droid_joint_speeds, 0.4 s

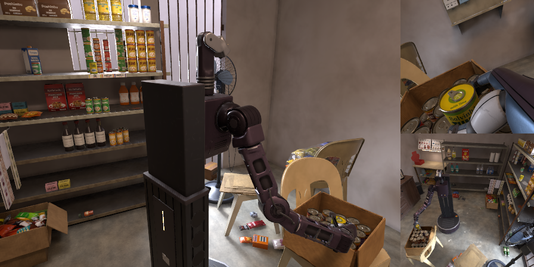R joints 1 21 40 54 95 -52 -28, 427 -412 680, 59 66 -46, 75 -66 0, 52, tips 13 10 105, 20 81 107, 5 70 105, -8 33 54, -18 33 49. Torso joints 642. Base. Camera -551 -632 1348, 64 71 -30, 74 -67 -1

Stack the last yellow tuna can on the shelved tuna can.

[-0.18, 0.00, -0.07, 0.51, -0.14, 0.07, 0.48, 0.61, 0.001, 0.021, -0.008, -0.001, -0.020, 0.001, 0.000, -0.022, -0.008, 0.000, 0.000, -0.006, 0.002, 0.000, -0.005, 0.000, 0.000, 0.000, 0.000]
